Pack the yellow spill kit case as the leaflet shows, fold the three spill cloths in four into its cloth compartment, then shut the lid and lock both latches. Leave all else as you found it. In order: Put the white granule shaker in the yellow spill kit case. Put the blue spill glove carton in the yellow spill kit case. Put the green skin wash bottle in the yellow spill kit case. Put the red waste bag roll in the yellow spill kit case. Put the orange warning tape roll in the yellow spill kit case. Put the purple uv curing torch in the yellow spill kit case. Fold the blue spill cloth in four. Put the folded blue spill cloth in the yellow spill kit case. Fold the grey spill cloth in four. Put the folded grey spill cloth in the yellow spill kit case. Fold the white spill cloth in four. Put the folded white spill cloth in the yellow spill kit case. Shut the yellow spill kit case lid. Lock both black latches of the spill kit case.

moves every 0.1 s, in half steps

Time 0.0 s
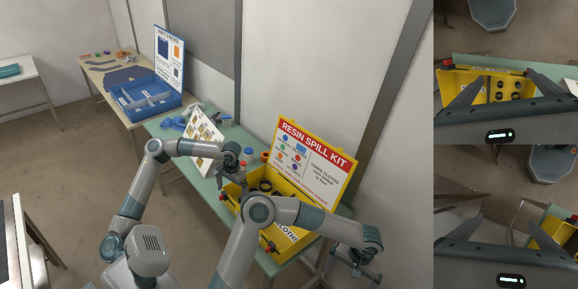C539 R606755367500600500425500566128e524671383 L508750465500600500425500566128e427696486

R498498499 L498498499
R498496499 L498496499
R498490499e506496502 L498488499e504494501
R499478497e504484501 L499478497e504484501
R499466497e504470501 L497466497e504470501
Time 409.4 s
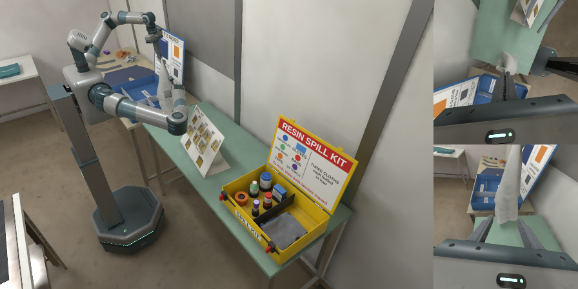C539 R413729677469553579593500537070e442696539 L393685726513599496450503413003e306626761

hold
hold
hold
hold
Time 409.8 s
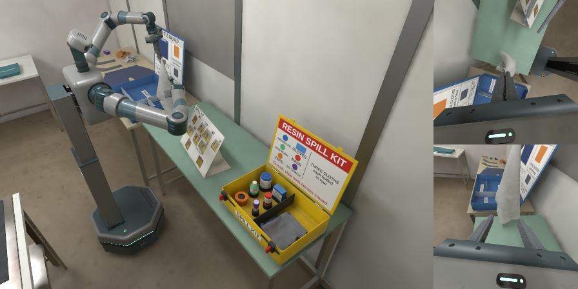C539 R413729677469553579593500537070e442696539 L393685726513599496450503413003e306626761

hold
hold
hold
hold
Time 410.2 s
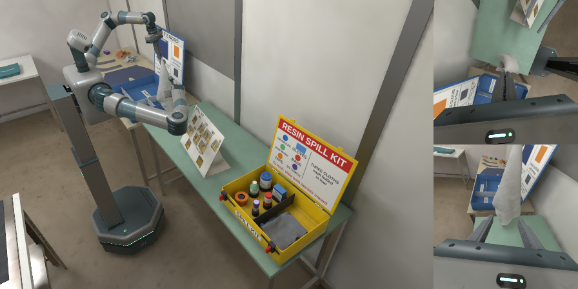C539 R413729677469553579593500537070e442696539 L393685726513599496450503413003e306626761

hold
hold
hold
hold
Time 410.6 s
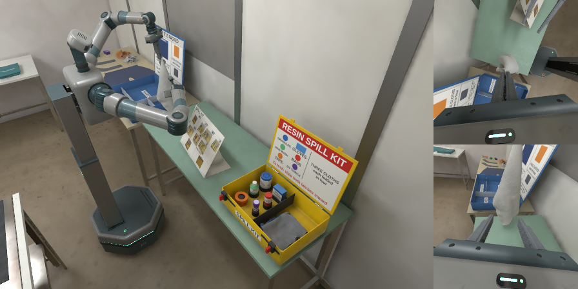C539 R413729677469553579593500537070e442696539 L393685726513599496450503413003e306626760

hold
hold
hold
hold
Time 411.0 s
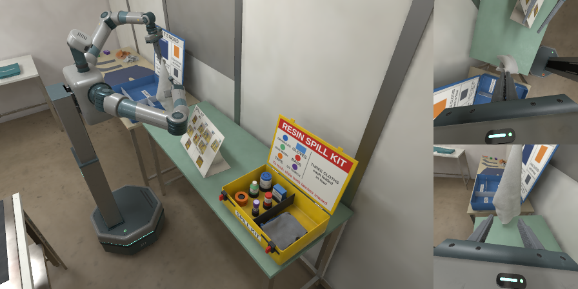C539 R413729677469553579593500537070e442696539 L393685726513599496450503413003e306626761

hold
hold
hold
hold
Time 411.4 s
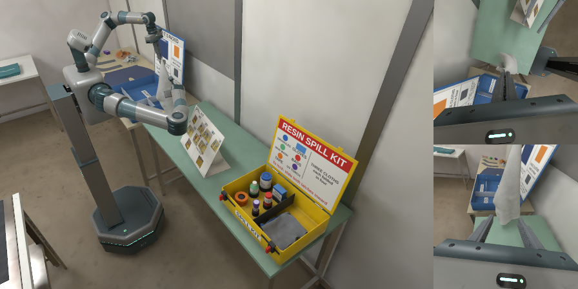C539 R413729677469553579593500537070e442696539 L393685726513599496450503413003e306626761

hold
hold
hold
hold
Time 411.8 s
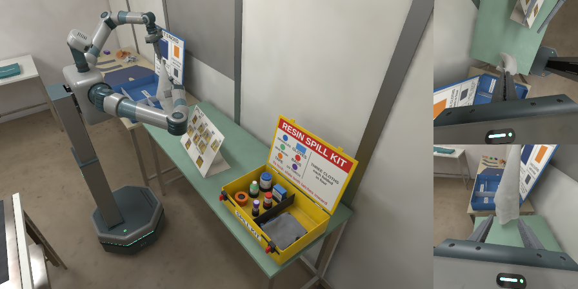C539 R413729677469553579593500537070e442696539 L393685726513599496450503413003e306626761

hold
hold
hold
hold
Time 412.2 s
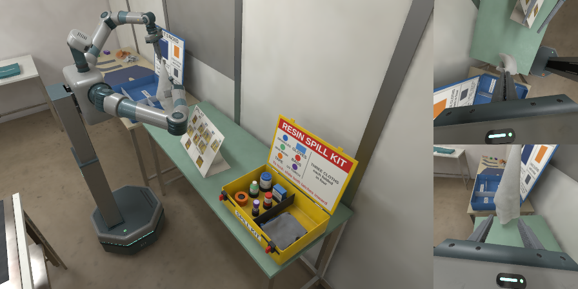C539 R413729677469553579593500537070e442696539 L393685726513599496450503413003e306626761

hold
hold
hold
hold
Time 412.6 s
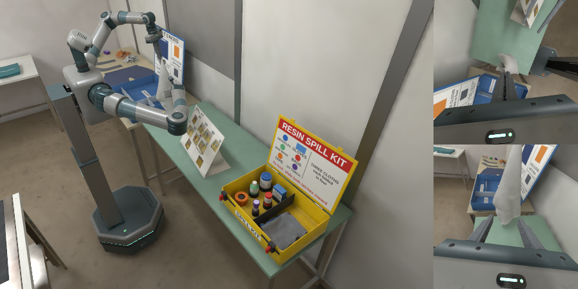C539 R413729677469553579593500537070e442696539 L393685726513599496450503413003e306626761

hold
hold
hold
hold
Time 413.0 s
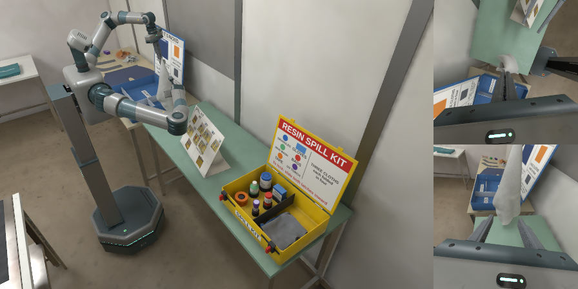C539 R413729677469553579593500537070e442696539 L393685726513599496450503413003e306626761

hold
hold
hold
hold
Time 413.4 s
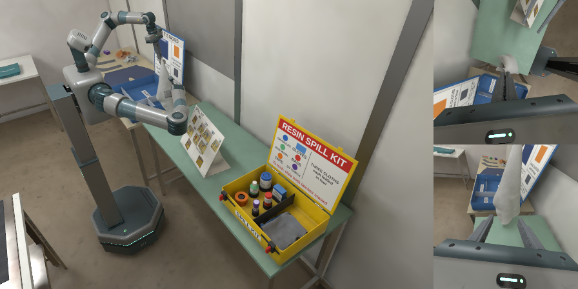C539 R413729677469553579593500537070e442696539 L393685726513599496450503413003e306626761

hold
hold
hold
hold
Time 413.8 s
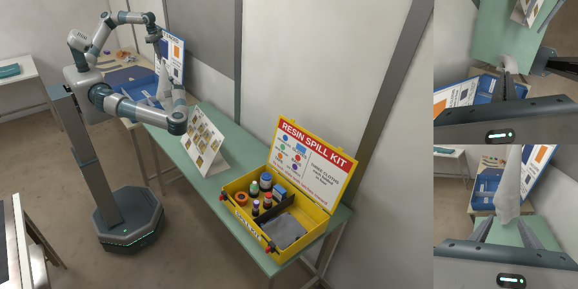C539 R413729677469553579593500537070e442696539 L393685726513599496450503413003e306626761

hold
hold
hold
hold
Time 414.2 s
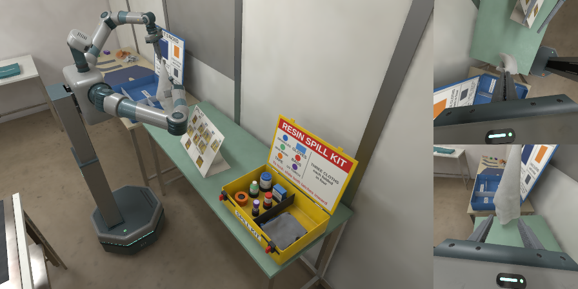C539 R413729677469553579593500537070e442696539 L393685726513599496450503413003e306626761

hold
hold
hold
hold
L496498499500504500500
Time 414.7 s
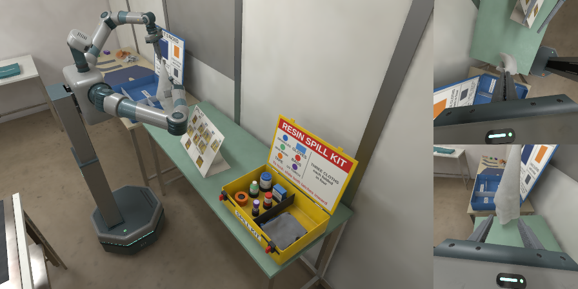C539 R413729677469553579593500537070e442696539 L393685726513599496450503413003e306626761

L496498499500506500500
L496498499500512500500
L496498499502518501500
L496498501502526501500
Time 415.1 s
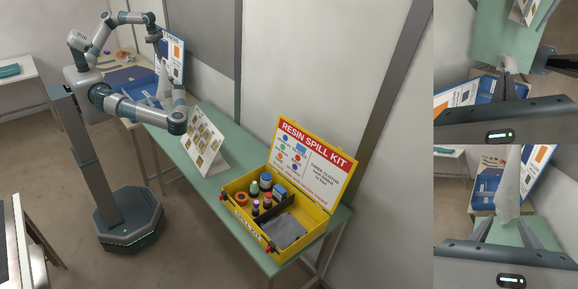C539 R413729677469553579593500537070e442696539 L393685726512599496446503416003e306627761

L494498498504534501500
L494498498504540499500
L494498498504544499500
L494498498504546499500
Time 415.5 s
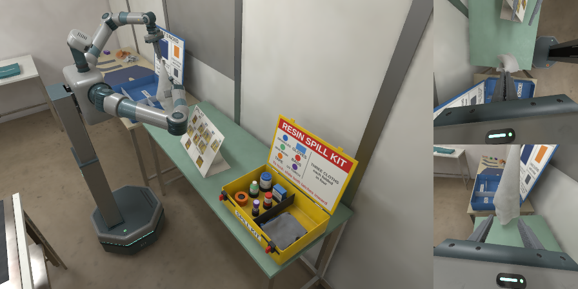C539 R413729677469553579593500537070e442696539 L393685726511599496429505429003e307629761

L494498498504548501500e512510502
L494498498506548502500
L494498498506548500500
L494498498506548500500
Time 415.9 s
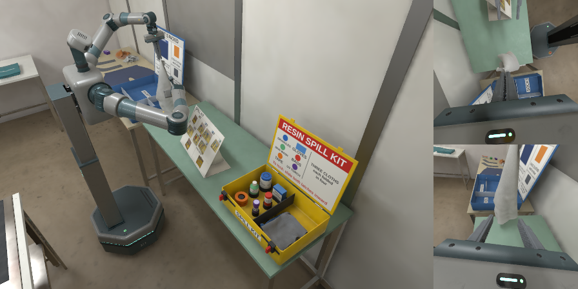C539 R413729677469553579593500537070e442696539 L393685726509599496413506451003e309630762

L494498498504548499500
L494498500504548501500
L494500500504548501500
L494498498506548502500
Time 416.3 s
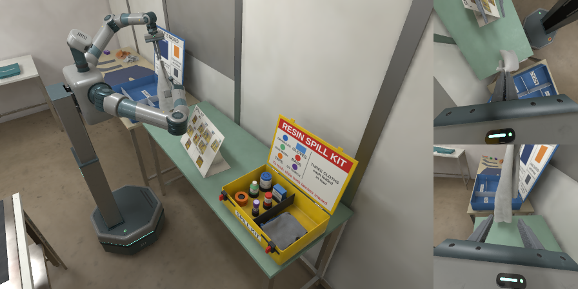C539 R413729677469553579593500537070e442696539 L392685726508600496403507477003e310632762

L494500498506548500500
L494498498506548500500e511506498
L494498498504548499500
L494498500504546501500
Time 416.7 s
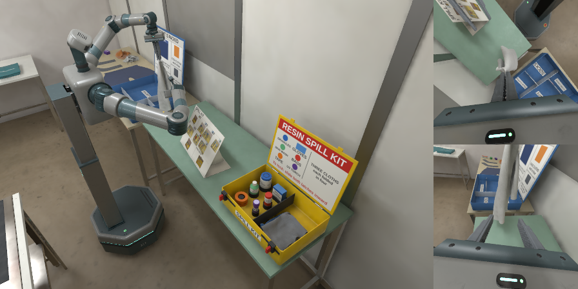C539 R413729677469553579593500537070e442696539 L392685725507600497400507505003e311634763

L494498500504546501500
L494498500504548501500
L494498498504548499500
L494498498506548500500
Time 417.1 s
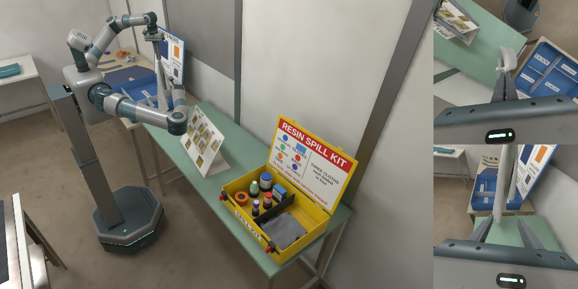C539 R413729677469553579593500537070e442696539 L391685725505600498405506532003e313636763

L494498498506548500500
L494498500506548502500e511506498
L494498500504548501500
L496498501504548501500
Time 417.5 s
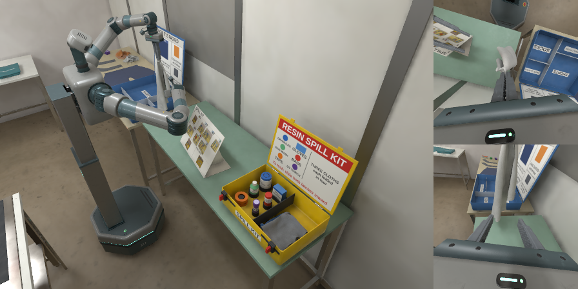C539 R413729677469553579593500537070e442696539 L391685725504600499418504556003e314637763

L496498499504548499500
L496498499506548500500
L494498498506546500500
L494498498506544502500
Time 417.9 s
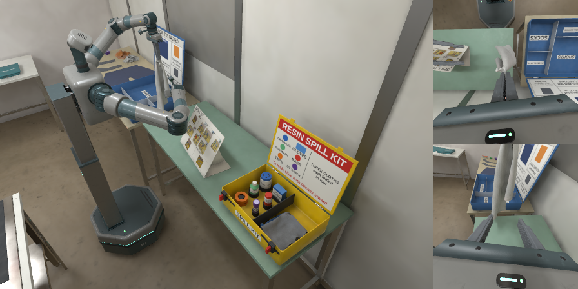C539 R413729677469553579593500537070e442696539 L391685725504600501436502577003e315638763

L494498498504540501500
L494498498504534501500e504504499
L496500501502528501500
L496500501502520501500
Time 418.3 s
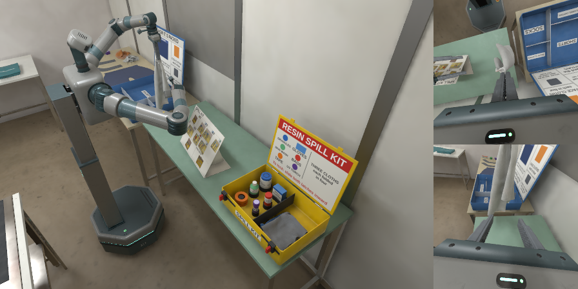C539 R413729677469553579593500537070e442696539 L391685725504600503453500588003e315639763

L496498501500514500500
L496498499
hold
hold
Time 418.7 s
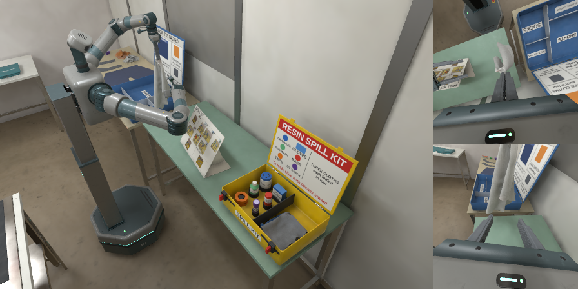C539 R413729677469553579593500537070e442696539 L390685725504600502459500591003e316639763

hold
hold
hold
hold
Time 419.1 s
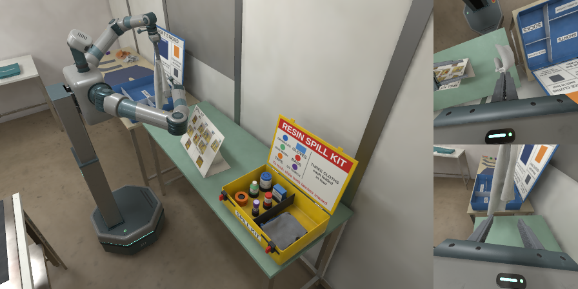C539 R413729677469553579593500537070e442696539 L390685725504600502459500591003e316639763

hold
hold
hold
hold
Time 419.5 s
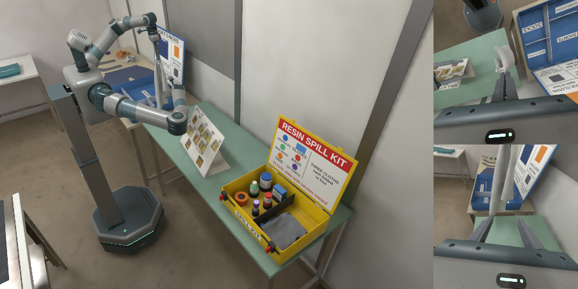C539 R413729677469553579593500537070e442696539 L390685725504600502459500591003e316639763

hold
hold
hold
hold
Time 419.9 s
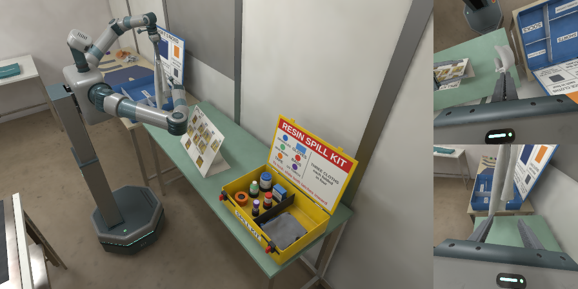C539 R413729677469553579593500537070e442696539 L390685725504600502459500591003e316639763

hold
hold
hold
hold
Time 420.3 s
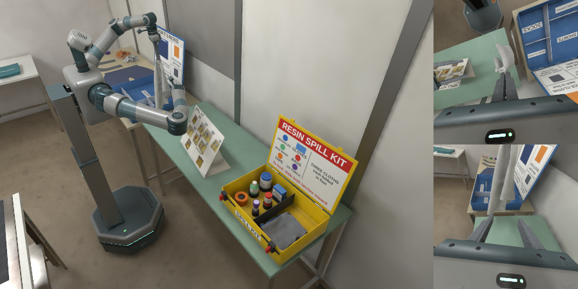C539 R413729677469553579593500537070e442696539 L390685725504600502459500591003e316639763

hold
hold
hold
R495496502500500500464 L497498501501502498500
